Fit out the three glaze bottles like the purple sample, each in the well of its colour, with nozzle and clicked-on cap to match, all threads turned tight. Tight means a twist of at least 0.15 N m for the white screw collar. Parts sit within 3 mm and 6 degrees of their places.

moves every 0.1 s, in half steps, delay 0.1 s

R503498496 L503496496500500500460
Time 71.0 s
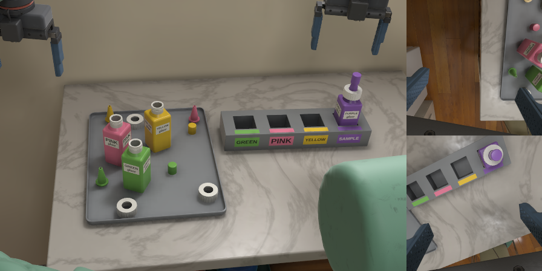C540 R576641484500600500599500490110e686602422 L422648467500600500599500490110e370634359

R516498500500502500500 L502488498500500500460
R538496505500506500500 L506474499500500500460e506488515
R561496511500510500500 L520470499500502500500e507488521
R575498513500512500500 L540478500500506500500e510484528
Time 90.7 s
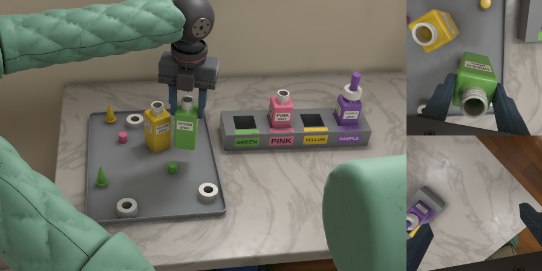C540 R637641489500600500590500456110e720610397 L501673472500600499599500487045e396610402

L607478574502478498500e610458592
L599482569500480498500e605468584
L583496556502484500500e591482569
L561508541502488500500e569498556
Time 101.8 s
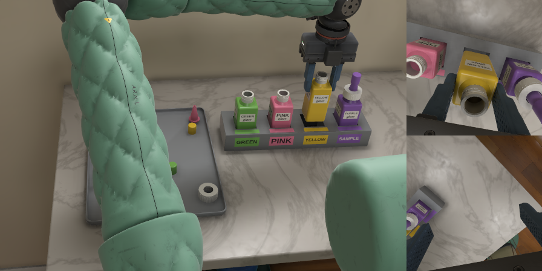C540 R637641489500600500590500456110e720610396 L571674497500600499600500510045e458598444

hold
L498498498
L498506498
L498520498
L498534498
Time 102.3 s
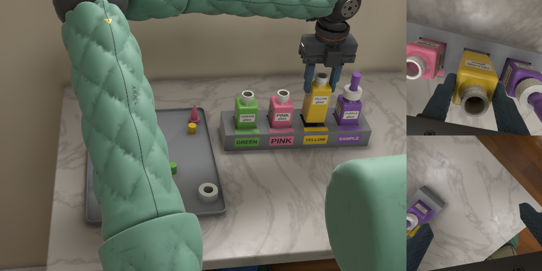C540 R637641488500600500590500456110e720610396 L571676497500600499600501510045e458598444

L498538498e510526516
L498534498e510522514
L498524498e512520514
L496516497e509518511
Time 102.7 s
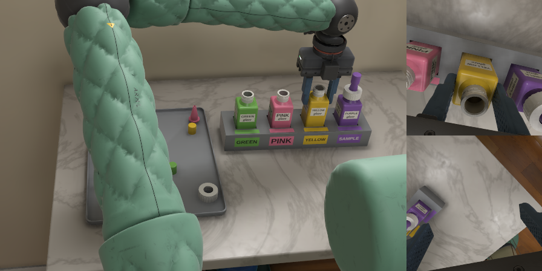C540 R637641489500600500590500456110e720610396 L572684497500600499600500510045e458601446

L496506497
hold
L498496498
hold
L498498498502500500513
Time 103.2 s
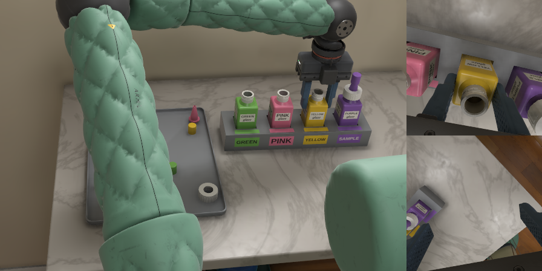C540 R637641489500600500590500456110e720610396 L571686497500600499600501510045e458602446

hold
L498498500500500498500
hold
L498494498
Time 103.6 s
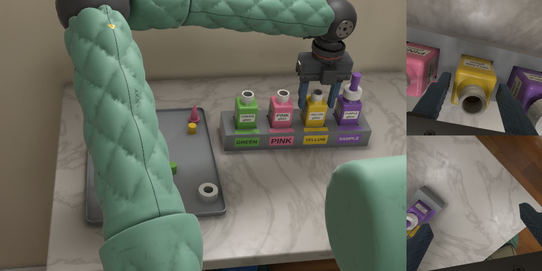C540 R637641488500600500590500456110e720610396 L571686497500600500600500510058e458602446

L498480498
L498462498
L496430497e509482495
L494406497e508470489
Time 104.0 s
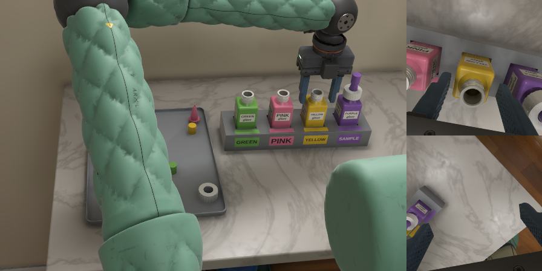C540 R637641489500600500590500456110e720610396 L571681497500600500600500510058e458601446

L478404499e494474485
L456426500e476488484
L421462505e448504481
L392496507e428520478
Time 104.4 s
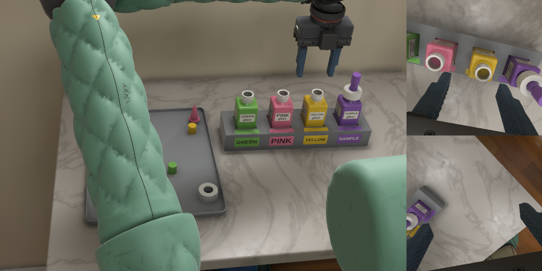C540 R637641488500600500590500456110e720610396 L566664497500600500600500510058e454594440

L374516506e413532474
L370522504e413536472
L372522504e416538468
L374522506e422540467
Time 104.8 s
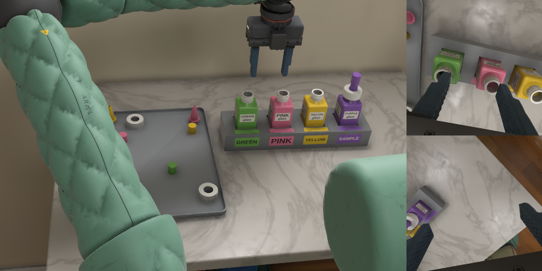C540 R637641489500600500590500456110e720610396 L539667499501600500600499510058e434598433

L372524506e422540463
L370524506e425542461
L368524506e429542460
L370522506e433544458
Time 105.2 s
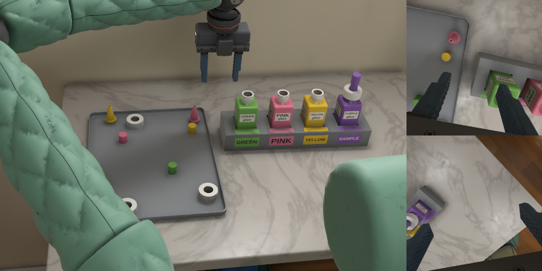C540 R637641489500600500590500456110e720610396 L512673501501600500600499510058e415606422

L372522506e441542459
L374522506e445540458
L376520507e449540459
L374522506e455540461
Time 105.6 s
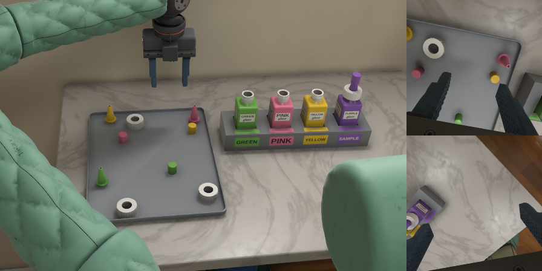C540 R636641489500600500590500456110e720610396 L484678502501600500600499510058e400615410

L378522505500500502500e461538464
L384524506e466536467
L411534504e477530479
L437542501
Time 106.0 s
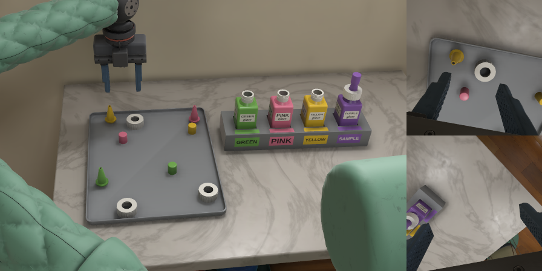C540 R636641489500600500590500456110e720611396 L458684504501600500600500510058e389623399

L470536500
L490526499
L500512498
hold
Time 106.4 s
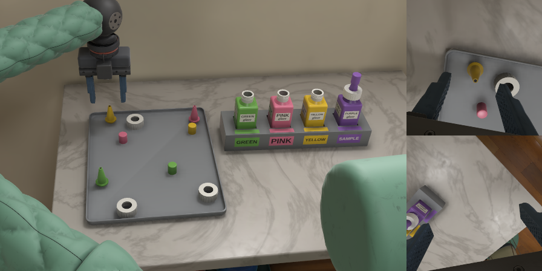C540 R637641489500600500590500456110e720611396 L452692504500600500600500510058e386628396

hold
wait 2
L504496499
L506496499
hold
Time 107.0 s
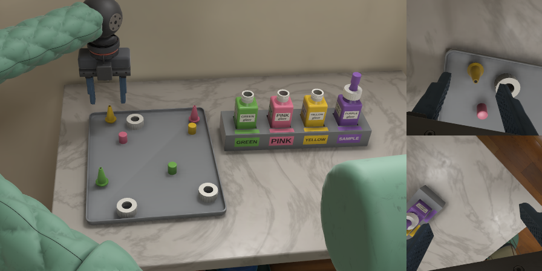C540 R636640489500600500590500456110e720610396 L452692504500600500600500510058e386628396

hold
hold
L503508496500500500478
L503522496
L502540498
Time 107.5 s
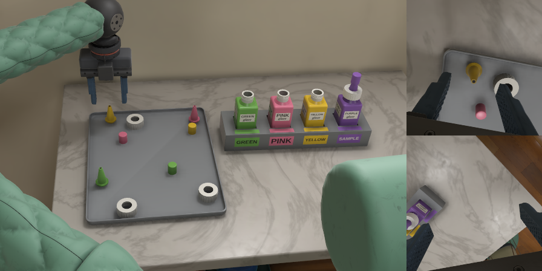C540 R636640489500600500590500456110e720610396 L453693504500600500600500510058e386628397

L502548498e509510520
L502540498e510504518
L502524498
L503508496
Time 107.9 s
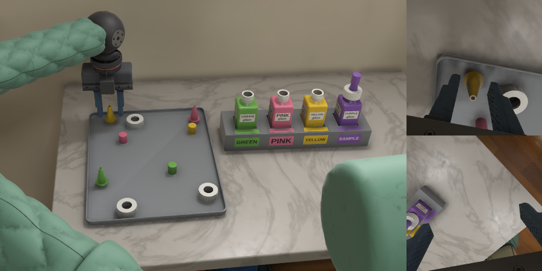C540 R636641489500600500590500456110e720610396 L453703504500600500600500510036e386630398

L501500496
hold
hold
L502496498500500500479
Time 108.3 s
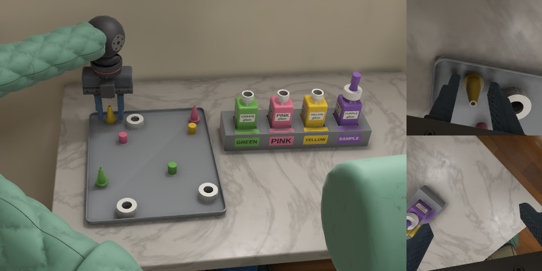C540 R636640489500600500590500456110e720610396 L453704504500600500600500510036e386631398

hold
hold
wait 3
L502494498
L502480498
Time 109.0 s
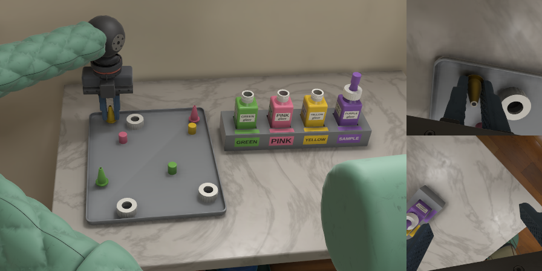C540 R636641489500600500590500456110e720610396 L453704504500600500600500510017e386631398

L505458497
L519426497
L537402495e522462519
L568398493e536448533
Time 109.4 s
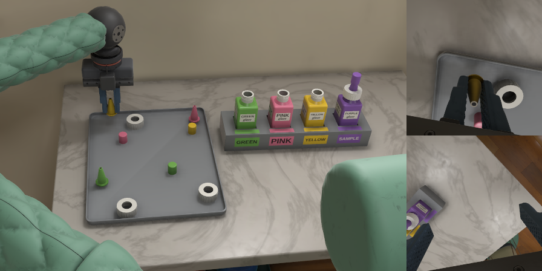C540 R636641489500600500590500456110e720610396 L454697504500600500600500510017e386629398

L594414491e546450547
L616438492e554456558
L628458492e563458566
L631472490e567462566
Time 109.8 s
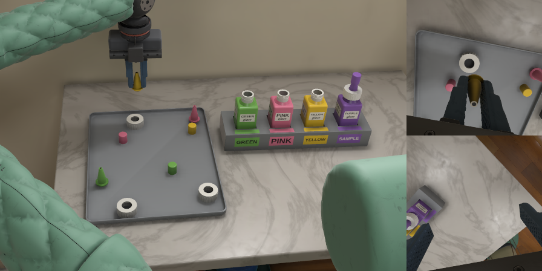C540 R637640488500600500590500456110e720610396 L473678503500600500600500510017e393619404

L633472488e575462569
L635472489e579464570
L633474488e583466568
L633474488e588466565
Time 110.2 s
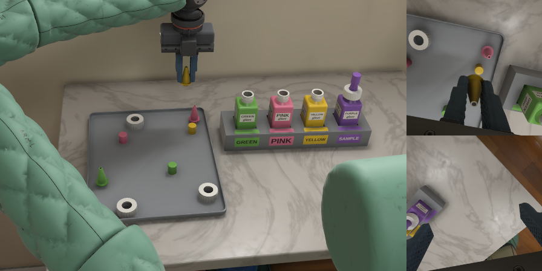C540 R636641489500600500590500456110e720610396 L501673502500600500600500510017e407610416

L631474490e594468564
L635472491e600468563
L631472490e601472559
L631474488e605476557
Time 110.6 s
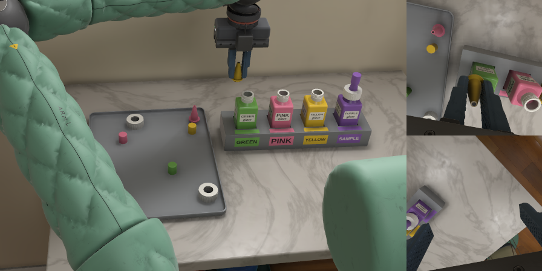C540 R637641489500600500590500456110e720611396 L529668500500600500600500510017e425601428

L629474490e608480554
L625476489e608482548
L617482490
L588504492
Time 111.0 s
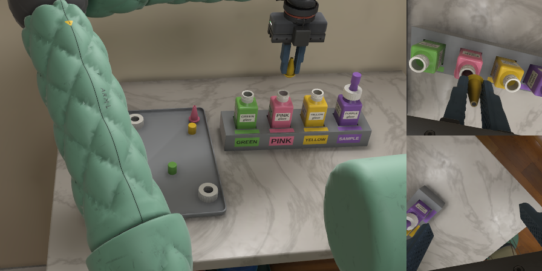C540 R637641489500600500590500456110e720610396 L557663498499600499600501510017e447595437

L561524495
L531532496
L508526497e520516515
L499514496
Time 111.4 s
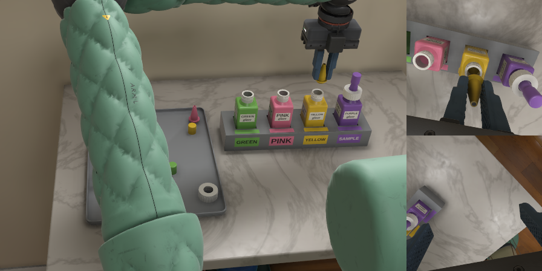C540 R637641489500600500590500456110e720610396 L572667498500600499600501510017e458596443

hold
hold
hold
hold
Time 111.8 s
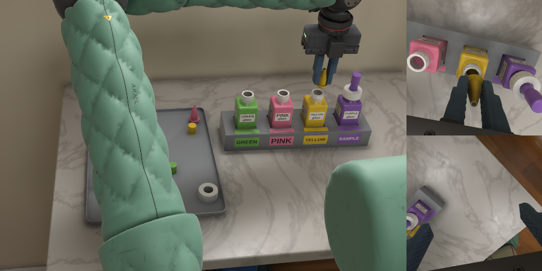C540 R637641488500600500590500456110e720610396 L572669497500600500600500510017e459596443

hold
L494498499
L492500499
hold
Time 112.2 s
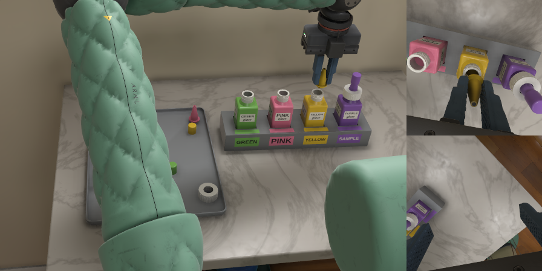C540 R637641489500600500590500456110e720610396 L572669497500600500600500510017e458596443

hold
hold
L496500497
L496506499
L496514499
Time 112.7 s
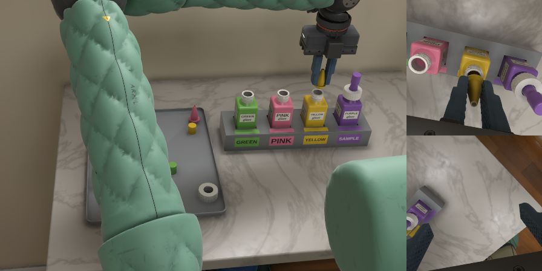C540 R637641489500600500590500456110e720610396 L571670497500600500600500510017e458596443

L498518498
L498516498
L498512498
hold
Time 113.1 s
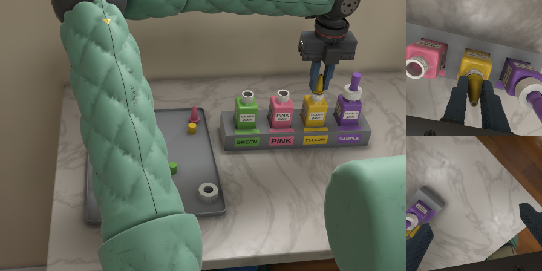C540 R637641489500600500590500456110e720611396 L571674498500600500600500510017e458598444

hold
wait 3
L500496498
hold
hold
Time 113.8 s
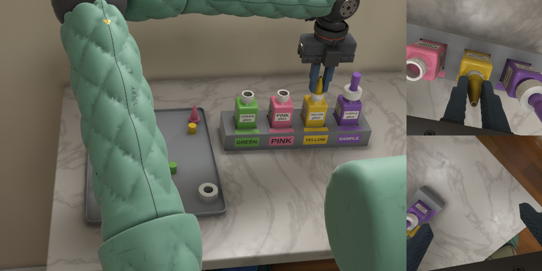C540 R637641489500600500590500456110e720611396 L571675498500600500600500510017e458599444

hold
L498498498500500500539
hold
hold
hold
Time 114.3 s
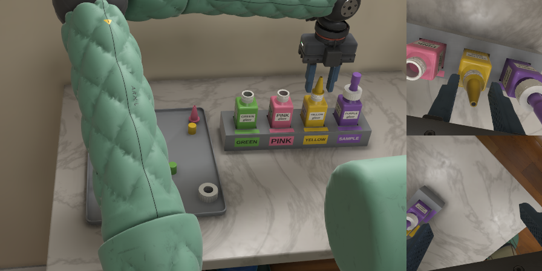C540 R637641489500600500590500456110e720610396 L571675497500600499600500510049e458599444

hold
hold
L496488497
L496470497
L496446497502498500500e509484495
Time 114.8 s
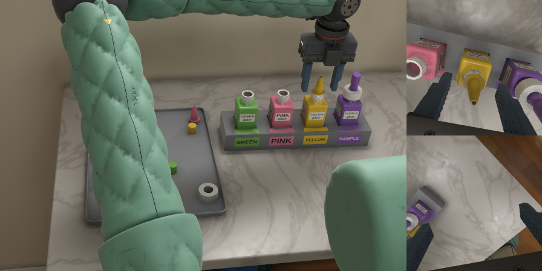C540 R637641489500600500590500456110e720610396 L571674497500600499600500510056e458598444

L493422493502492500500e508472489
L478422481500490500500e490474482
L457446464500488500500e465482477
L433482444500486500500e439496471
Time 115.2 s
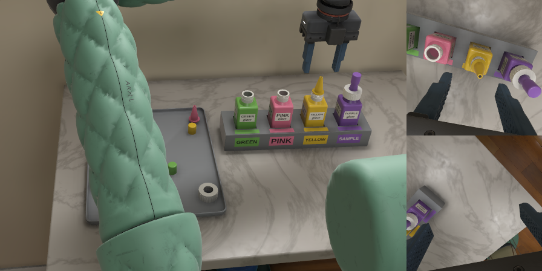C540 R637641488500600500590500456110e720610396 L569660495500600500599500515056e456592440

L413512427500484500500e418506464
L403534418498482500500e409516459
L401538415498480500500e405520454
L403538416500480500500e406524452
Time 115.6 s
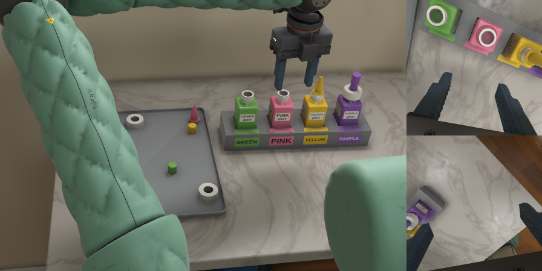C540 R637641489500600500590500456110e720610396 L550663480500600500596500527056e438591430

L403536414500480500500e406528448
L403536416498480500500e409534445
L399538413498480500500e406542438
L403542416500482500500e410546437
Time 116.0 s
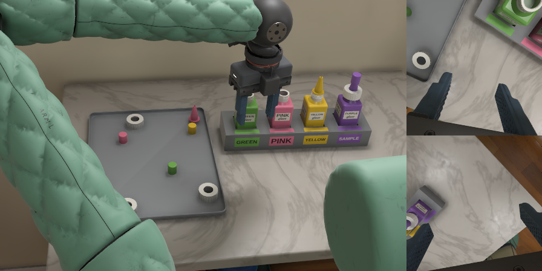C540 R637641488500600500590500456110e720610396 L530672462500600500591500541056e416596417

L406548420500482500500e418554438
L426558435498484502500e436554455
L450570455498488502500e457546476
L475564476500492502500
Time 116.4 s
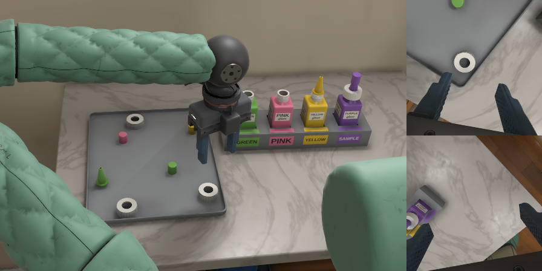C540 R637640488500600500590500456110e720611396 L512683447500600500585500552056e397606402

L491544491
L499524496500498500500
hold
L501498496
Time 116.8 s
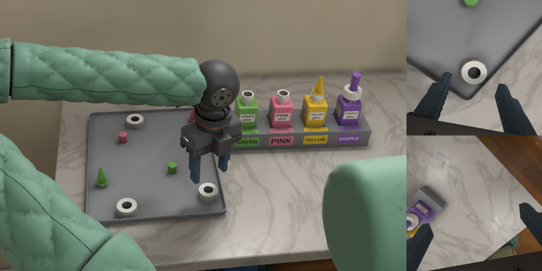C540 R637641489500600500590500456110e720611397 L510692445500600500584500555056e394611401

hold
hold
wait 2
L504498501
hold
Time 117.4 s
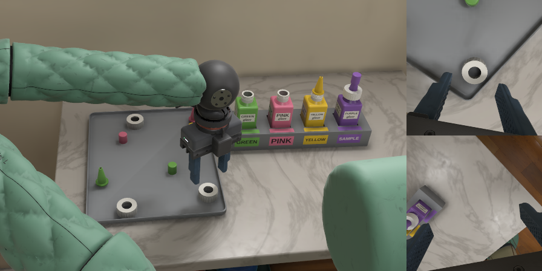C540 R637641489500600500590500456110e720611397 L510692445500600500584500555056e394612401

hold
hold
L500510498
L502524498
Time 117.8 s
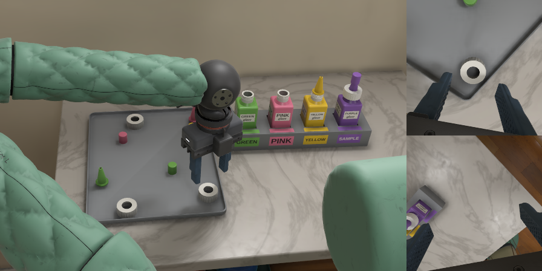C540 R637641489500600500590500456110e720611397 L510692445500600500584500555056e395611402

L502540498e504536527
L500546498e500548526
L498540498
L500524498
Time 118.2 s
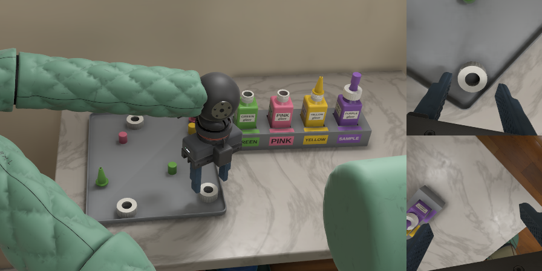C540 R637641489500600500590500456110e720610397 L511700445500600500584500555056e394617405

L500510498
hold
hold
hold
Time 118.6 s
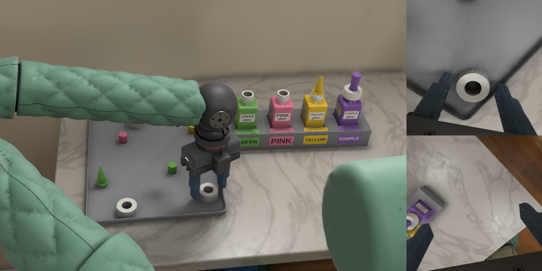C540 R637640488500600500590500456110e720611396 L510704445500600500584500555056e394620406

L502496498500500500478
hold
L500498498
hold
hold
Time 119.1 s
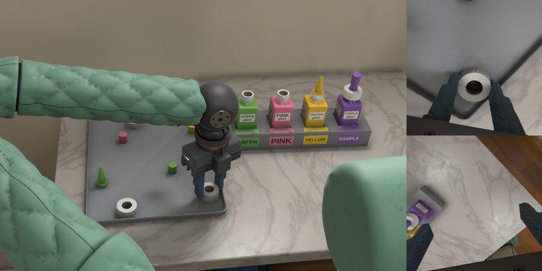C540 R637641489500600500590500456110e720611397 L511704445500600500584500555038e394619406

hold
L500494498500500500494
L500482498
L502464498500498500500
L508434503500488500500
